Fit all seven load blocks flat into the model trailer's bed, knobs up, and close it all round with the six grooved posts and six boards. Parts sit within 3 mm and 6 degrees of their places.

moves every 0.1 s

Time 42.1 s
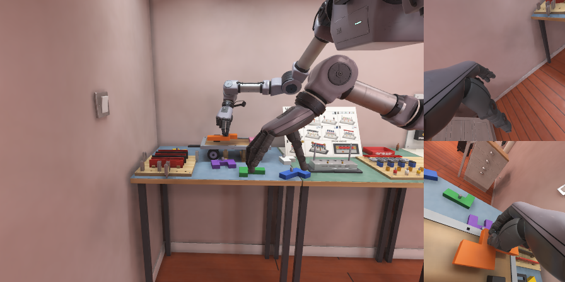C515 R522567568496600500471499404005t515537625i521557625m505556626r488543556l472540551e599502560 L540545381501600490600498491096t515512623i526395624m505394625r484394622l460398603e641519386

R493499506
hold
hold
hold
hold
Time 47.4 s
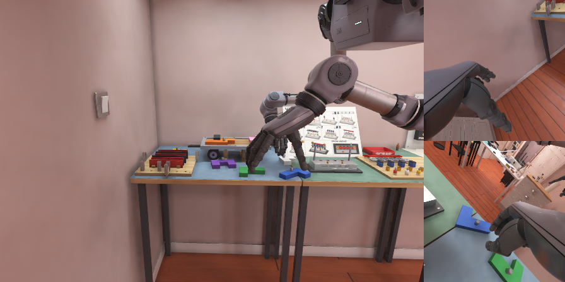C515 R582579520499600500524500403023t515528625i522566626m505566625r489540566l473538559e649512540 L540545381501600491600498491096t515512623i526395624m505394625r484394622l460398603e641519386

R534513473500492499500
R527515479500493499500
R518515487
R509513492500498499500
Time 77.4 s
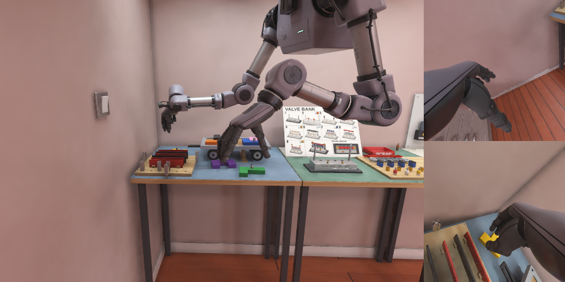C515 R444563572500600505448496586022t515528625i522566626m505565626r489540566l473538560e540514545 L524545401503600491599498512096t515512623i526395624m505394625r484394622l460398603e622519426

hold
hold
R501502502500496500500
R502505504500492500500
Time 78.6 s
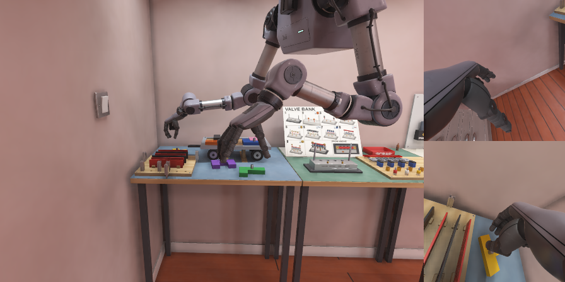C515 R449574582499600502407498537022t515528625i522566626m505565626r489540566l473538560e553516564 L524545401503600491599498512096t515512623i526395624m505394625r484394622l460398603e622519426

R505516515499474500500
R506516515499474499500
R506516515499475499500
R505515515499476499500
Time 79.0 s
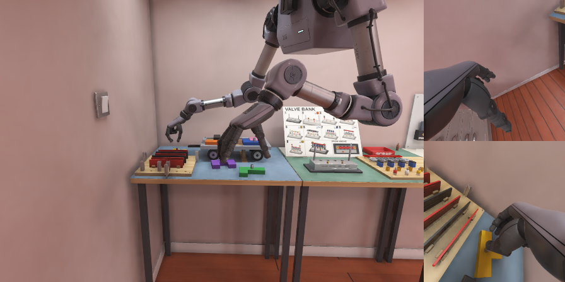C515 R451581589499600501400499500022t515528625i522566626m505565626r489540566l473538560e553513574 L524545401503600491599498512096t515512623i526395624m505394625r484394622l460398603e622519426

R504513514499478499500
R503511512499480499500
R503508508499485500500
R502505505499491500500
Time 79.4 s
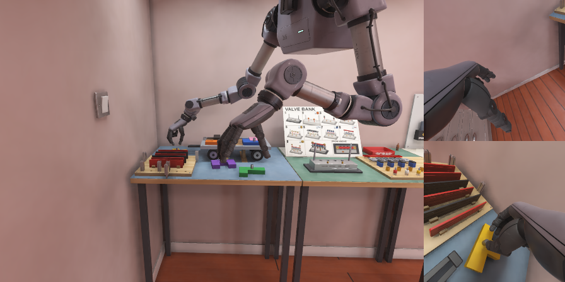C515 R453586593500600500404500472022t515528625i522566626m505565626r489540566l473538560e547508580 L524545401503600491599498512096t515512623i526395624m505394625r484394622l460398603e622519426

R501503502500496500500
R500501501
hold
hold
hold
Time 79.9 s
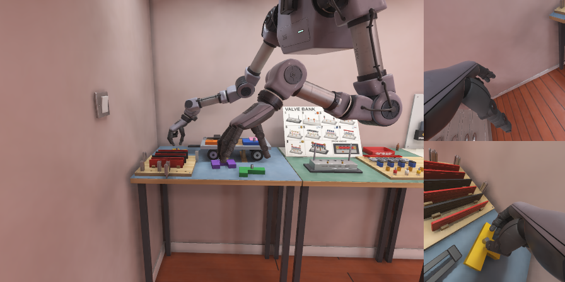C515 R453587594500600500405500469022t515528625i522566626m505565626r489540566l473538560e546508580 L524545401503600491599498512096t515512623i526395624m505394625r484394622l460398603e622519426

R500505500
R501510499
R500513499
R500515499
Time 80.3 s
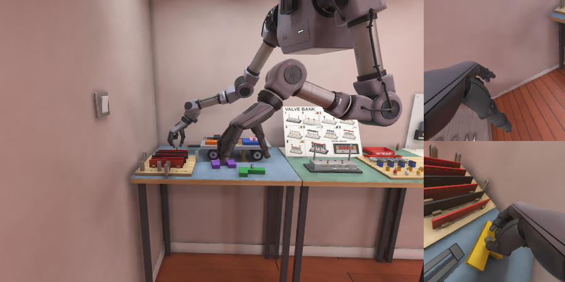C515 R453591594500600500405500469022t515528625i522566626m505565626r489540566l473538560e544508578 L524545401503600491599498512096t515512623i526395624m505394625r484394622l460398603e622519426

R500514500
R500510500
R500505500
R500501500
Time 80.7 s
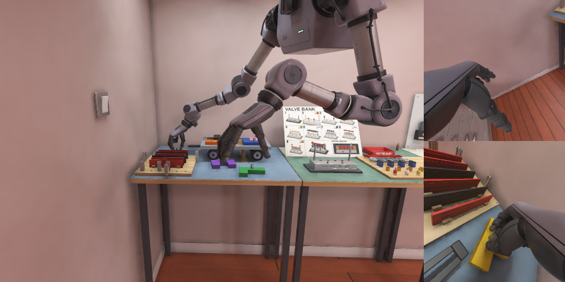C515 R453595594500600500405500469022t515528625i522566626m505565626r489540566l473538560e540507576 L524545401503600491599498512096t515512623i526395624m505394625r484394622l460398603e622519426

R501501500500499499500
Rt500503500i500497500m500498500
R499500500500500500500t500506500i499494500m500494500
R500500500i499494500
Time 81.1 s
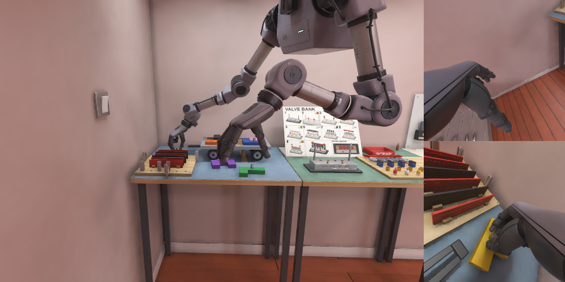C515 R453595594500600500405500468018t515531625i522564626m505563626r489540566l473538560e540507576 L524545401503600491599498512096t515512623i526395624m505394625r484394622l460398603e622519426

Rt500505500i499493500m500494500
Rt500505500i499493500m500494500
Rt500505500i499493500m500494500
Rt500500499i499494499m500499499
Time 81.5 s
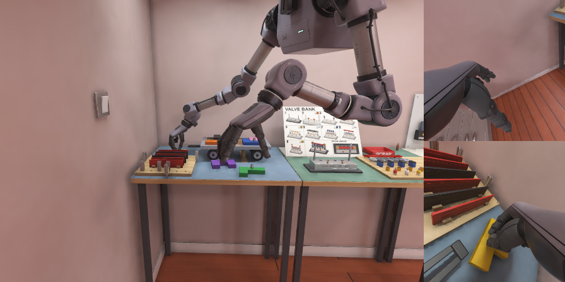C515 R453595594500600500405500468007t515534625i521557626m505557626r489540566l473538560e540507576 L524545401503600491599498512096t515512623i526395624m505394625r484394622l460398603e622519426

R500499500t500509497i500495498m500496498r500500499l500500499
R500495501t501518493i499492496m500492495r500500497l500500497
R500488501i500494497
R500479500t502517494i499493497r500500497
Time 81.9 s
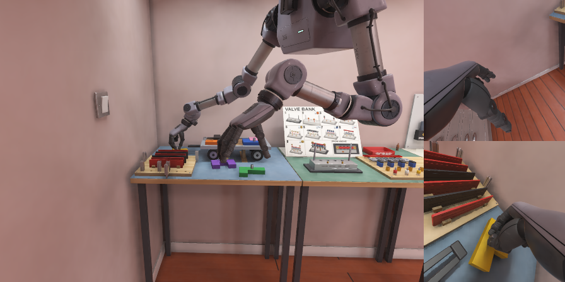C515 R453593594500600500405500468005t515536624i521555625m505557625r489540564l473538557e542507577 L524545401503600491599498512096t515512623i526395624m505394625r484394622l460398603e622519426

R500471500t502516495r500500497l500500498
R500466500t502517494i499492497m500491496r500500497l500500498
R499465500t503520493i499491496m500490495r500500497l500500498
R499472500t503521492i499489496m500489495r500501497l500500498
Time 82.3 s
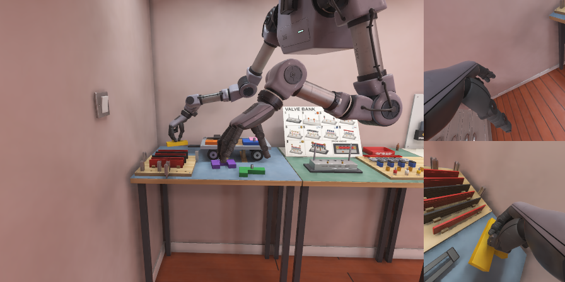C515 R453579594500600500405500468005t515536624i521555625m505557625r489540560l473538555e550507584 L524545401503600491599498512096t515512623i526395624m505394625r484394622l460398603e622519426

R499480500i499490496l500501498
R501491500r500501498l500501498
Rr500501498l500501498
hold
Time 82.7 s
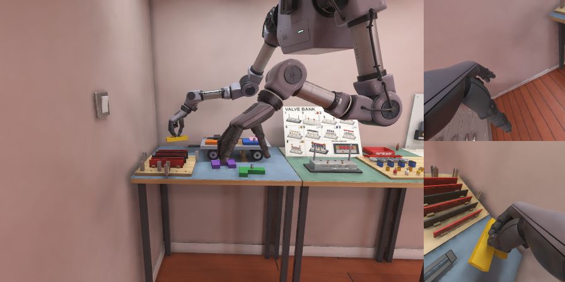C515 R453574594500600500405500468004t515536624i521555625m505557626r488542557l473539552e552507586 L524545401503600491599498512096t515512623i526395624m505394625r484394622l460398603e622519426

R499500500
R499499500r500501499l500501499
R500495500
R500492500
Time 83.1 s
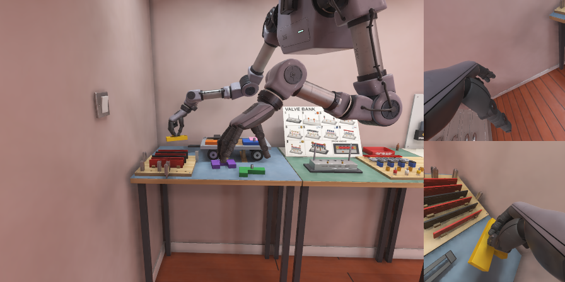C515 R453573594500600500405500468004t515536624i521555625m505557626r488543556l472540551e552506587 L524545401503600491599498512096t515512623i526395624m505394625r484394622l460398603e622519426

R500491500
R500492500
R500495500
hold
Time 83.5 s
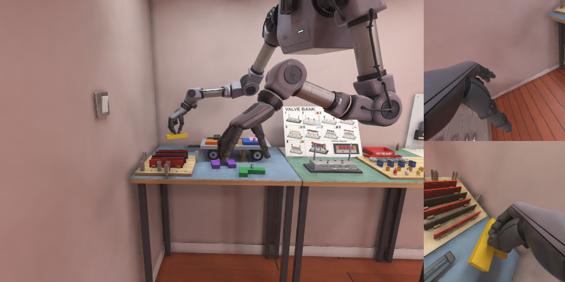C515 R453570594500600500405500468004t515536624i521555625m505557626r488543556l472540551e553506588 L524545401503600491599498512096t515512623i526395624m505394625r484394622l460398603e622519426

hold
hold
B498504500
B491514500
B483526500
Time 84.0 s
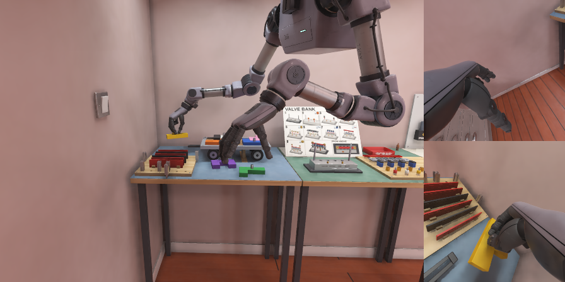C515 R455570591500600500405500468004t515536624i521555625m505557626r488543556l472540551e555506586 L526545398503600491599498512096t515512623i526395624m505394625r484394622l460398603e623519424

B479532500
B480529500
B488518500
hold
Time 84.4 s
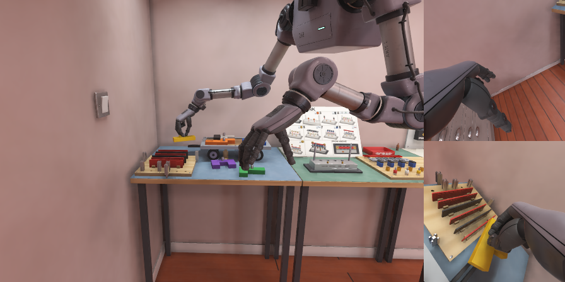C515 R465571581500600500405500468004t515536624i521555625m505557626r488543556l472540551e564506576 L536545388503600491599498512096t515512623i526395624m505394625r484394622l460398603e633519414

hold
hold
hold
hold
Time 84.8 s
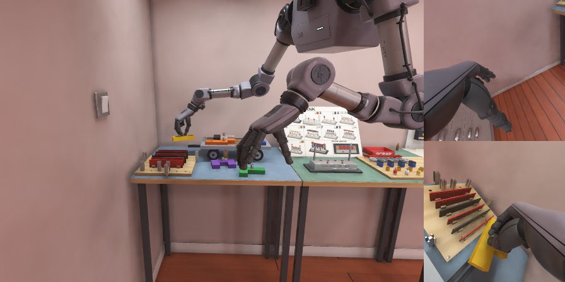C515 R464570582500600500405500468004t515536624i521555625m505557626r488543556l472540551e564506576 L535545389503600491599498512096t515512623i526395624m505394625r484394622l460398603e632519414

hold
R503494501500497500500
R508488501500493500500
R515487504500487500500
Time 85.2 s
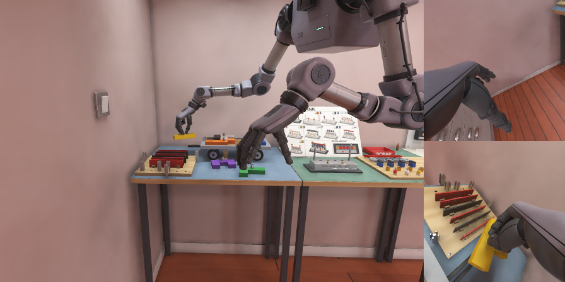C515 R466567582500600500408500461004t515536624i521555625m505557626r488543556l472540551e566504579 L535545389503600491599498512096t515512623i526395624m505394625r484394622l460398603e632519414

R520489504500481500500
R525492505500477500500
R528494506500474500500
R529495507500473500500
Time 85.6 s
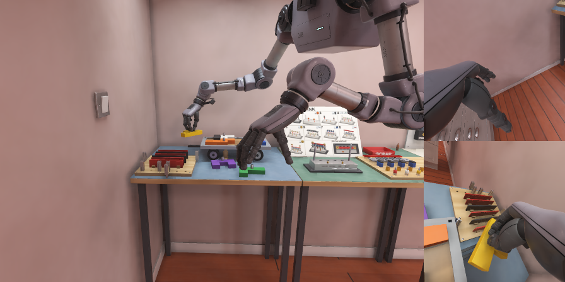C515 R477564585499600501427500432004t515536624i521555625m505557626r488543556l472540551e571497589 L535545389503600491599498512096t515512623i526395624m505394625r484394622l460398603e632519414

R529496506499473500500
R529496506499473500500
R529497506499473500500
R529497506500472500500
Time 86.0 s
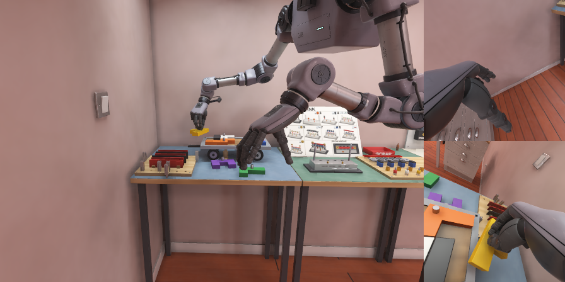C515 R490562587498600501459500409004t515536624i521555625m505557626r488543556l472540551e573490597 L535545389503600491599498512096t515512623i526395624m505394625r484394622l460398603e632519414

R530497506500472500500
R529497506499473499500
R529497507499473499500
R529497507500473500500
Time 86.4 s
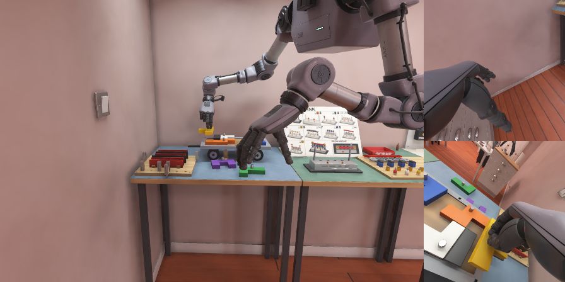C515 R502561589498600500498500400004t515536624i521555625m505557626r488543556l472540551e574486600 L535545389503600491599498512096t515512623i526395624m505394625r484394622l460398603e632519414

R530497507500473500500
R530497506500473499500
R529497506499473499500t504521492m500488494
R530497506499472500500
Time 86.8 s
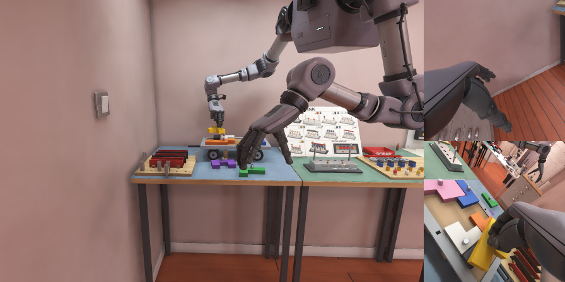C515 R515560592498600498537499407004t516536624i521555625m505556625r488543556l472540551e576483602 L535545389503600491599498512096t515512623i526395624m505394625r484394622l460398603e632519414

R530497506500473500500
R530496506500473499500
R529497506500473499500
R529497506500473500500
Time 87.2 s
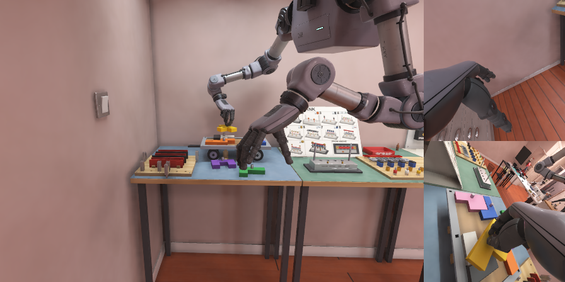C515 R527559594498600498571500429004t517536624i521555625m505556625r488543556l472540551e580478605 L535545389503600491599498512096t515512623i526395624m505394625r484394622l460398603e632519414

R529497506499473500500
R529497507499473499500
R529497506500473499500
R529500505500474500500
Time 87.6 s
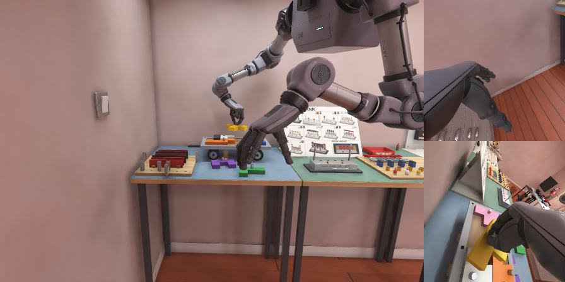C515 R540558597499600497593499463004t517536624i521555625m505556625r488543556l472540551e584471609 L535545389503600491599498512096t515512623i526395624m505394625r484394622l460398603e632519414

R528504506500474500500t501521491m500489494
R524510505500477499500
R520515504500481499500
R513518502499489500500
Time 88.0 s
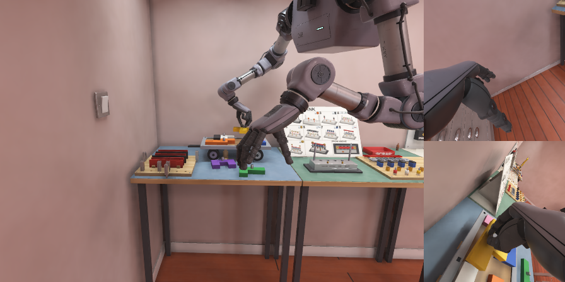C515 R550563599501600496600499494004t516537624i521555625m505556625r488543556l472540551e590471609 L535545389503600491599498512096t515512623i526395624m505394625r484394622l460398603e632519414

R506516501500495500500
R501510500
hold
R500500501
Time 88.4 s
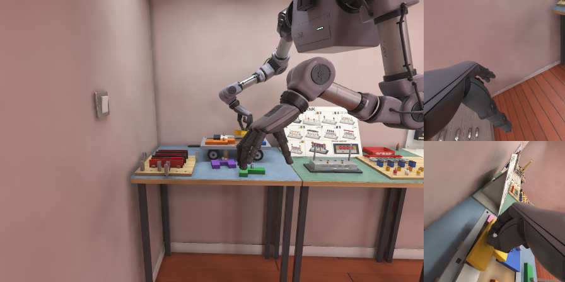C515 R550566599501600496600499496004t516537624i521555625m505556625r488543556l472540551e593479605 L535545389503600491599498512096t515512623i526395624m505394625r484394622l460398603e632519414

hold
Rt500520492
hold
hold
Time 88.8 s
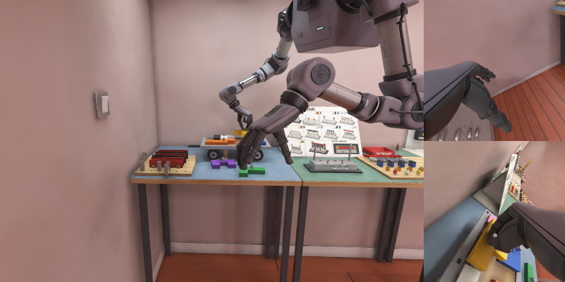C515 R550566599501600496600499496004t516537624i521555625m505556625r488543556l472540551e594479605 L535545389503600491599498512096t515512623i526395624m505394625r484394622l460398603e632519414

R500500500500499500500
R500500500500498499500
R500500500499497499500
R499500500499497500500
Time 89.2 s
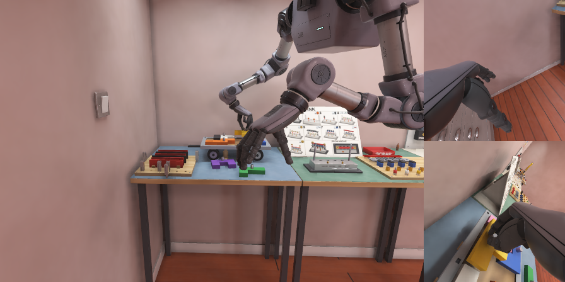C515 R550567599502600495600498499004t516537624i521555625m505556625r488543556l472540551e594480605 L535545389503600491599498512096t515512623i526395624m505394625r484394622l460398603e632519414

R499500500500497500500
R500500500500497500500
R500500499499498499500
R500500500500498499500
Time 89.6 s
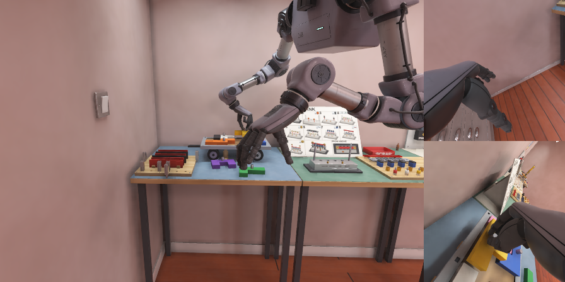C515 R550567599503600495600497503004t516537624i521555625m505556625r488543556l472540551e594481604 L535545389503600491599498512096t515512623i526395624m505394625r484394622l460398603e632519414

R499500500500497500500
R500500500500497500500
R500500500499498499500
R500501500499498499500
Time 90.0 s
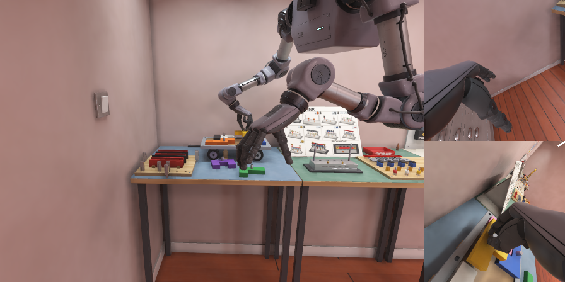C515 R550567599504600494600497507004t516537624i521555625m505556625r488543556l472540551e595483603 L535545389503600491599498512096t515512623i526395624m505394625r484394622l460398603e632519414

R500503500500498500500
R500504500
R500506500
R499507501
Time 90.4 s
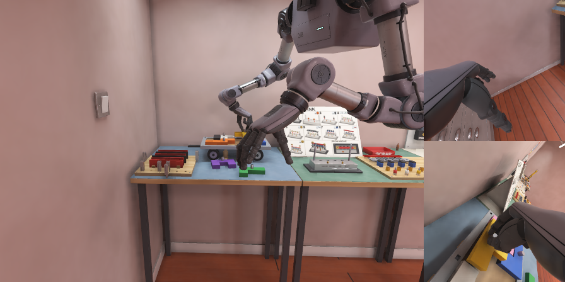C515 R550569599504600495600497508004t516537624i521555625m505557625r488543556l472540551e595486601 L535545389503600491599498512096t515512623i526395624m505394625r484394622l460398603e632519414

R500510500
R500512500
R500511500
R500507500
